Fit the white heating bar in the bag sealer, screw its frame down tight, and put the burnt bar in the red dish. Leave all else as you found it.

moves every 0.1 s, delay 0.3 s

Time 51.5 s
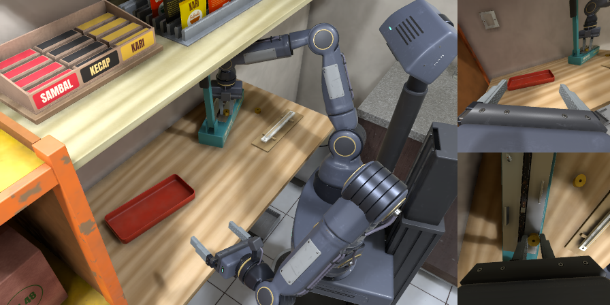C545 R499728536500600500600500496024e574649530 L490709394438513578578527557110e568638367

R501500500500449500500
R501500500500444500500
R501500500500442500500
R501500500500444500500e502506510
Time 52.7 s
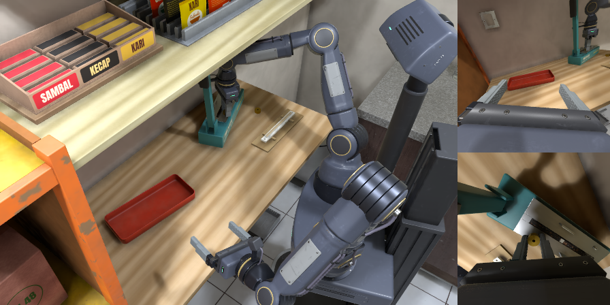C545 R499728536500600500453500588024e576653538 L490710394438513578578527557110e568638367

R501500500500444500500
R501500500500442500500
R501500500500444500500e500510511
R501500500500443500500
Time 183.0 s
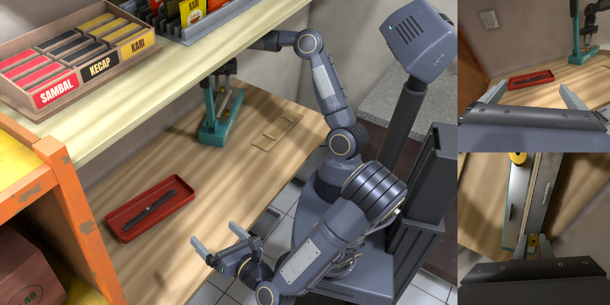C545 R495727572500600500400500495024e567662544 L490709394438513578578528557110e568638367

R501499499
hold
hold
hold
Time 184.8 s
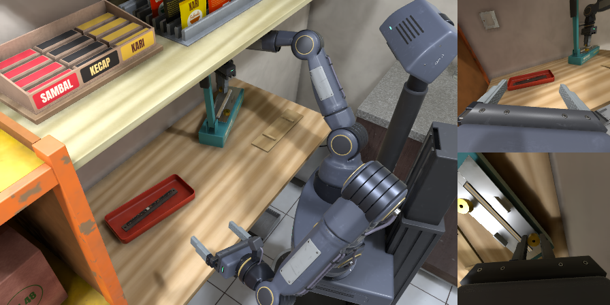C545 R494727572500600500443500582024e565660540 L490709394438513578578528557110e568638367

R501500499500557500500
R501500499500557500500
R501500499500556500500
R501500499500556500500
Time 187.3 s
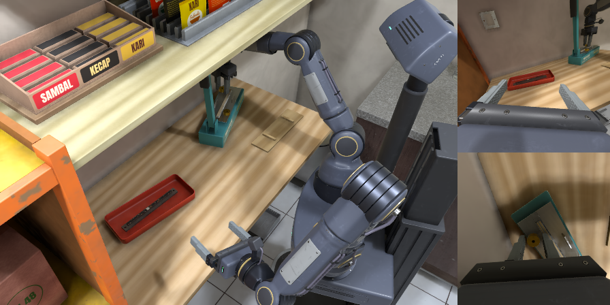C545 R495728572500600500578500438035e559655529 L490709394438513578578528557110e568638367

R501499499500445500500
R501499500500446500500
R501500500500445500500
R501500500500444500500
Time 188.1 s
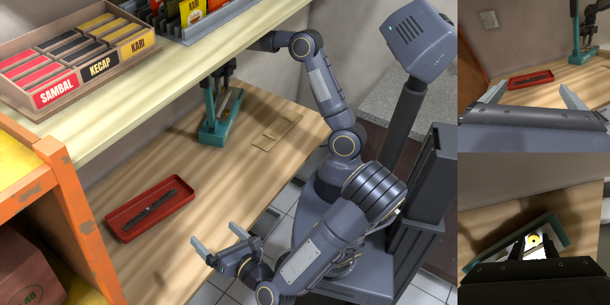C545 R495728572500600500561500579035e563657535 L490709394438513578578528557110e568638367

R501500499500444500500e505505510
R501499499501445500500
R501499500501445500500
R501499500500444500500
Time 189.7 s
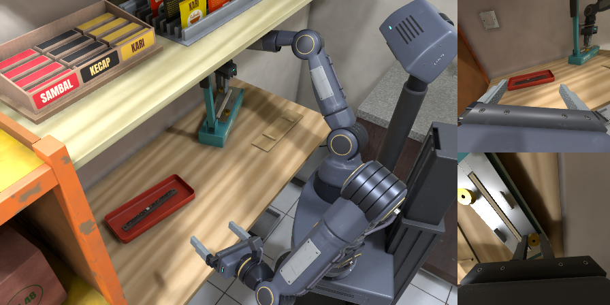C545 R494727572500600500434500575024e566660540 L490710394438513578578528557110e568638367

R501500499500556500500
R501500499500556500500e497498496
R501500499500555500500
R501500499500555500500
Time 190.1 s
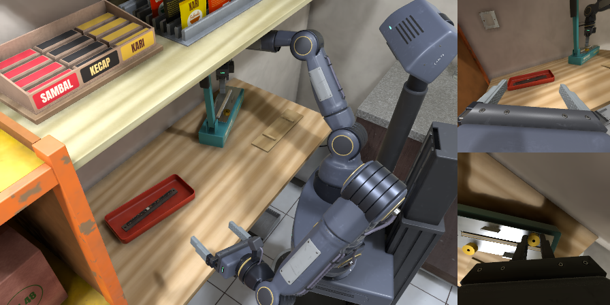C545 R494728572500600500506500600024e564658537 L490709394438513578578528557110e568638367

R501500499500555500500
R501500499500556500500
R501500499500554500500
R501500499500556500500
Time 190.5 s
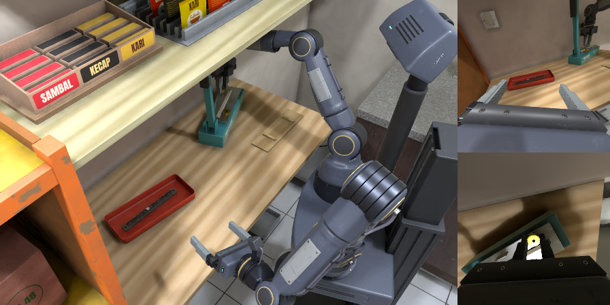C545 R494728572500600500575500566024e563657535 L490709394438513578578528557110e568638367

R501500499500555500500
R501500499500555500500
R501500499500555500512
R501500499500555500500
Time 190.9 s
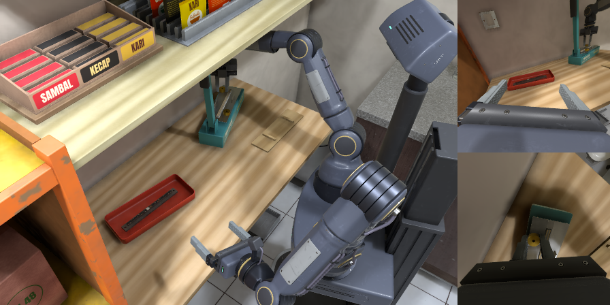C545 R494728572500600500600500492024e561656531 L490709394438513578578528557110e568638367

R501500499500552500500
R501499500500534500500
R501499500500513500500
R501499501
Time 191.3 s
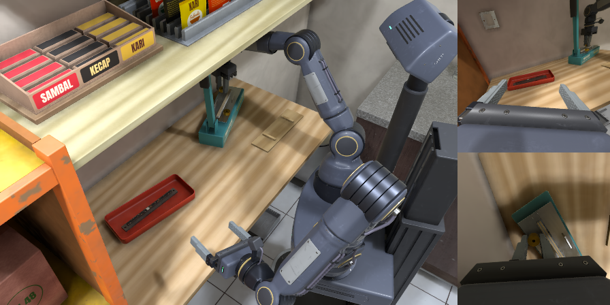C545 R495728572500600500565500424031e558655528 L490710394438513578578528557110e568638367

hold
hold
hold
R501499500500478500500
R501499500500456500500
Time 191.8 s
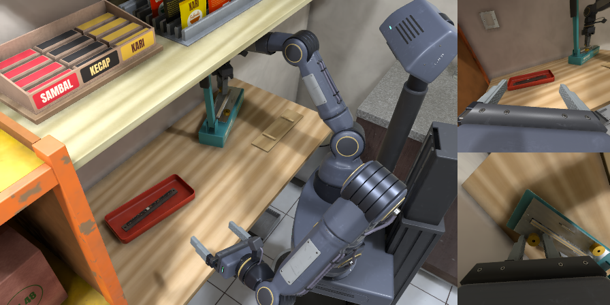C545 R494728572500600500539500408036e557655527 L490709394438513578578528557110e568638367

R501499500500446501500
R501499499500445500500
R501499500500445500500
R501499500500445500500
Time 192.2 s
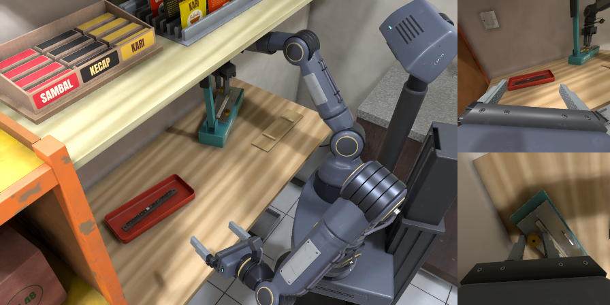C545 R494728572500600500572500430036e558655528 L490709394438513578578528557110e568638367

R501499500500445500500
R501499500500445500500
R500500500500444500500
R501500500500446500500e506505510
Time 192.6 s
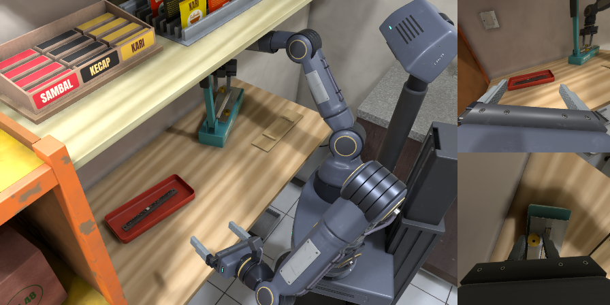C545 R495728572500600500600500502036e561656531 L490709394438513578578528557110e568638367

R501499499500444500500
R501499500500445500500
R501499500500444500500
R501500500500445500500
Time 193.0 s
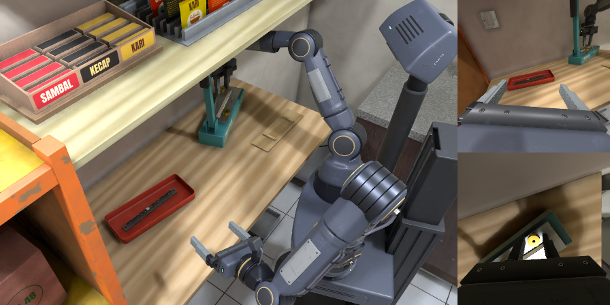C545 R494728572500600500569500572036e563657535 L490710394438513578578527557110e568638367

R501499499500445500500
R501499499500444500500
R501500499500446500500
R501500500500445500500
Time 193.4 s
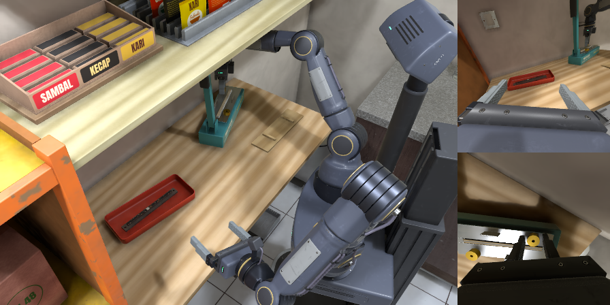C545 R494728572500600500496500600036e564659538 L490709394438513578578528557110e568638367

R501499500501445500500
R501499500500445501485
R501499499500445500500
R501499500500452500500
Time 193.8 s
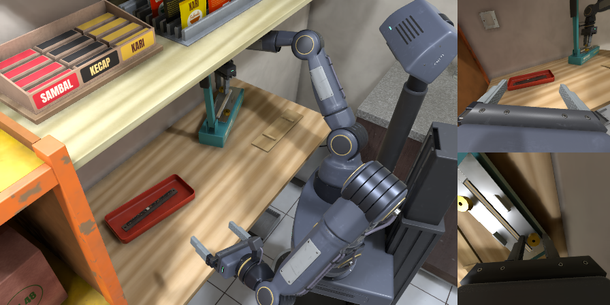C545 R495728572500600500426500568036e566660541 L490709394438513578578528557110e568638367

R501499500500489500500
R501499500500529500500
R501499500500551500500
R501499500500556500495
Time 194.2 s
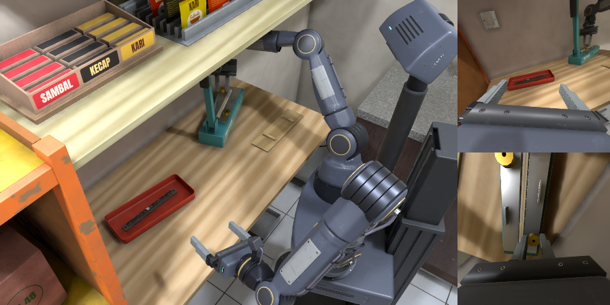C545 R495728572500600500400500504025e567661543 L490710394438513578578528557110e568638367

R501499500500555500500
R501499500500556500500e498497496
R501500500500556500500
R501500500500555500500
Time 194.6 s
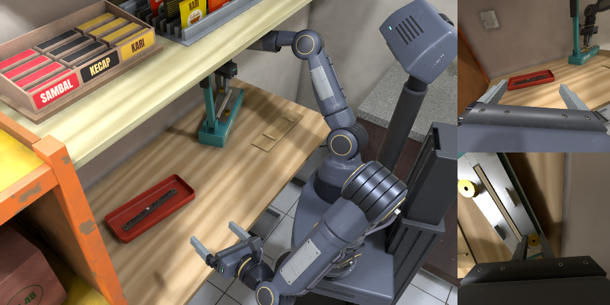C545 R495728572500600500426500567024e566660541 L490710394438513578578528557110e568638367

R501499500500556500500
R501499500500555500500
R501499500500555500500
R501500500500555500500
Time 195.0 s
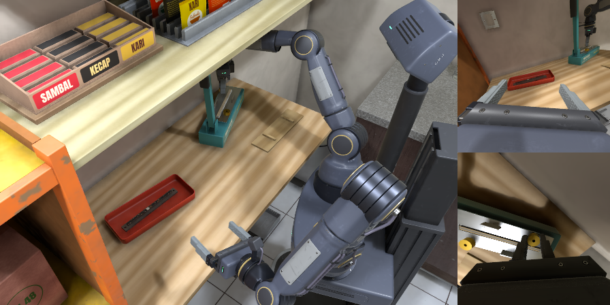C545 R495728572500600500497500600024e565659539 L490709394438513578578528557110e568638367

R501500500500555500500
R501500500500556500500
R501500500500556500500
R501500500500555500500
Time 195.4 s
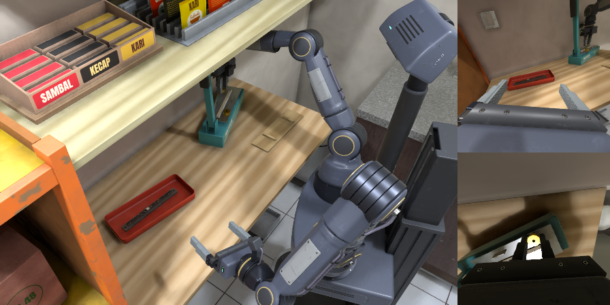C545 R495728572500600500568500573024e563657535 L490710394438513578578527557110e568638367

R501500500500555500500
R501500500500555500500
R501500500500556500500
R501500500500556500512
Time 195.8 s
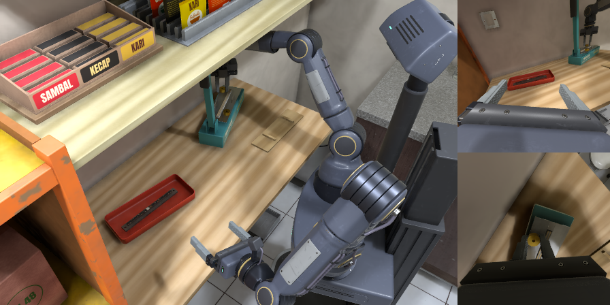C545 R494728572500600500600500502024e561656532 L490710394438513578578528557110e568638367

R501500500500555500500
R501500500500552500500e496500496
R501499500500533500500
R501499500500513500500
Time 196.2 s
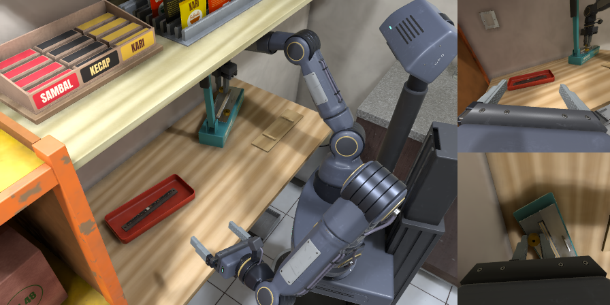C545 R494728572500600500571500430024e559655529 L490710394438513578578527557110e568638367

hold
hold
hold
hold
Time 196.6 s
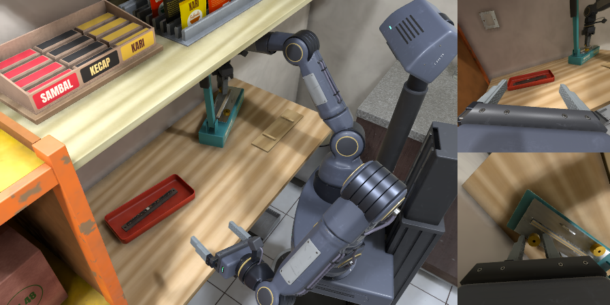C545 R495728572500600500538500408036e558655528 L490710394438513578578528557110e568638367

R501500500500477500500
R501500500500455500500
R501499500500445500500
R501499500500446500500
R501499500500445500500
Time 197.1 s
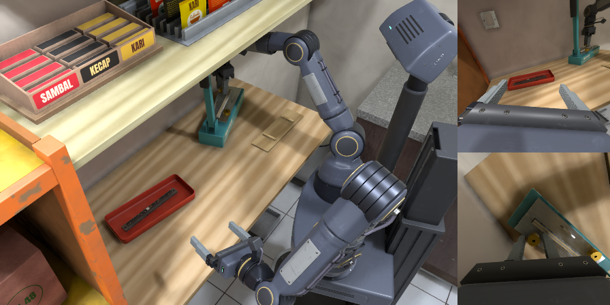C545 R494728572500600500557500418036e558655528 L490710394438513578578528557110e568638367

R501499500500445500500
R501499499500445500500
R501499499500444500500
R501499500500445500500
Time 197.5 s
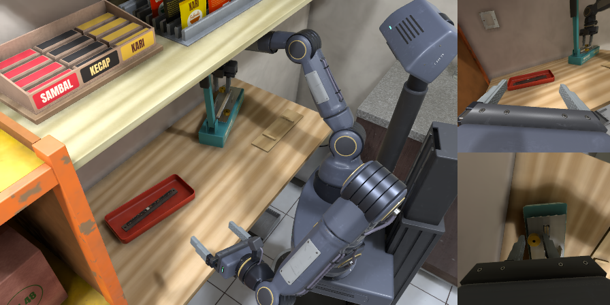C545 R494728572500600500598500482036e560656531 L490709394438513578578528557110e568638367

R501499500500444500500
R501500500500445500500
R501500499500445500500
R501499500500445500500
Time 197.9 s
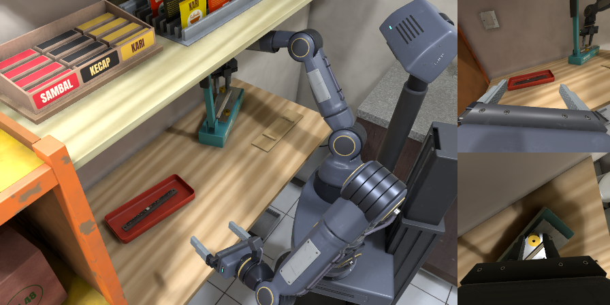C545 R494728572500600500582500558036e562657534 L490709394438513578578528557110e568638367

R501499500500444500500
R501499500500444500500
R501500499500444500500
R501499499500445500500
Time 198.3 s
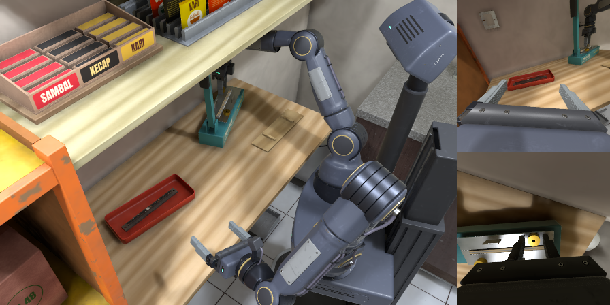C545 R495728572500600500517500599036e564658537 L490709394438513578578528557110e568638367

R501499500500445500500
R501499500500445500500
R501500500501445500485e504506509
R501499499501445500500
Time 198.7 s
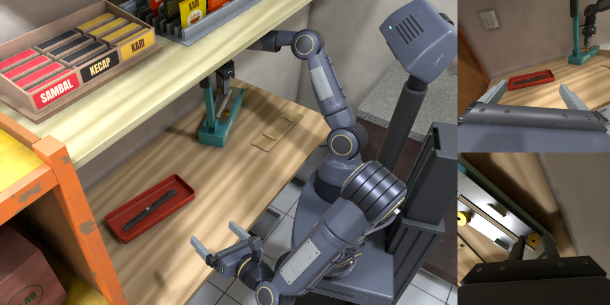C545 R494728572500600500441500581036e565659540 L490709394438513578578528557110e568638367

R501499499500452500500
R501499500500488500500
R501500500500529501496
R501500500500551501500
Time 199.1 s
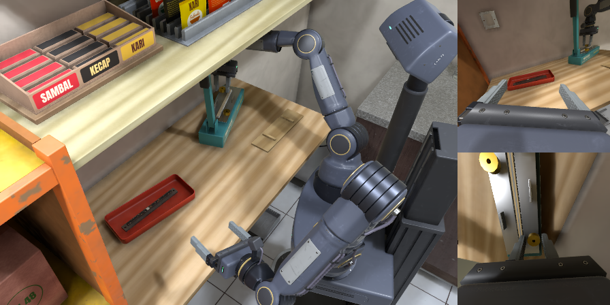C545 R495728572500600500401500515026e567661543 L490709394438513578578528557110e568638367

R500500500500556500500
R500500500500556501500
R500500500500555501500
R500500500500555501500
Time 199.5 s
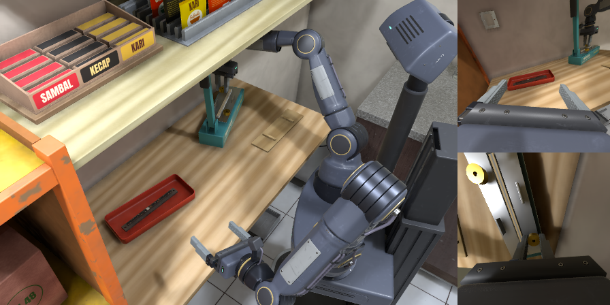C545 R495728572500600500415500552023e567661542 L490709394438513578578528557110e568638367

R500500500500555501500
R500500500500555501500
R500500500500556501500
R500500500500556501500
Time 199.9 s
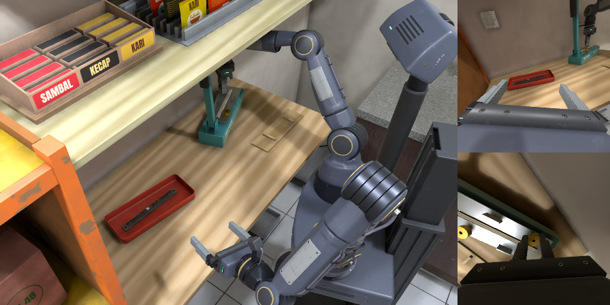C545 R495728572500600500476500597023e565659539 L490710394438513578578528557110e568638367

R500500500500555500500
R500500500500555500500
R500500500501554500500
R501500500501556500500
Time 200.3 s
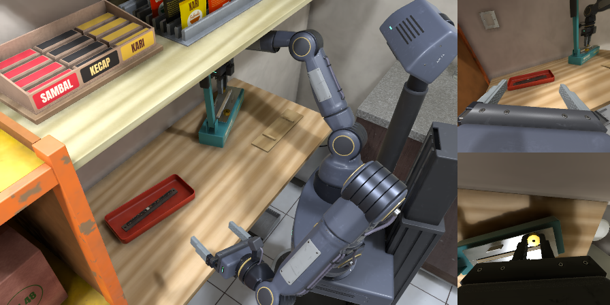C545 R495728572500600500554500584023e563658536 L490710394438513578578528557110e568638367

R501500500500555500500e497498495
R501500500500555500500
R501500500501554500500
R501500500500555500500
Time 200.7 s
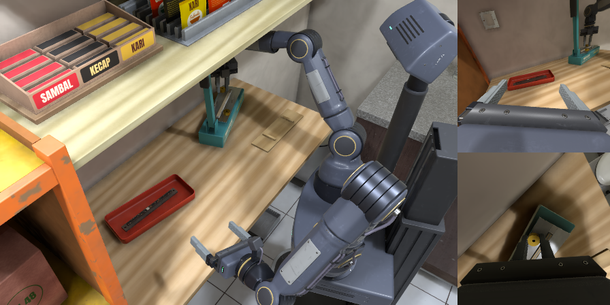C545 R495728572500600500598500521023e561657533 L490710394438513578578528557110e568638367

R501500500500555500513
R501500500500555500500
R501500500500552500500
R500499500500534500500
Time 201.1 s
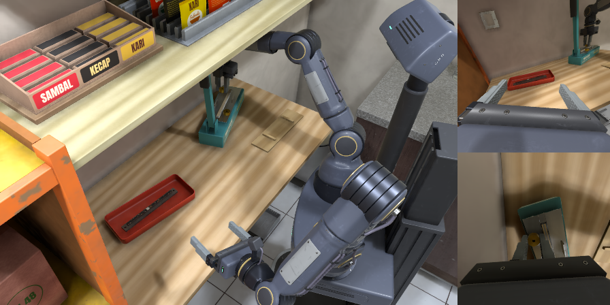C545 R494728572500600500584500446023e560656530 L490710394438513578578527557110e568638367

hold
R501499500
hold
hold
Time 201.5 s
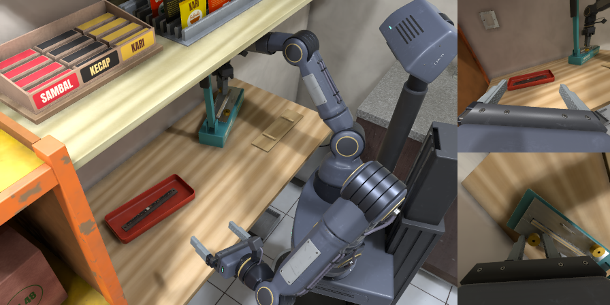C545 R494728572500600500539500408036e557655527 L490710394438513578578527557110e568638367

hold
R501499500500478500500
R501499499500456500500
R501499499500446500500
R501500500500445500500
R501500500500445500500
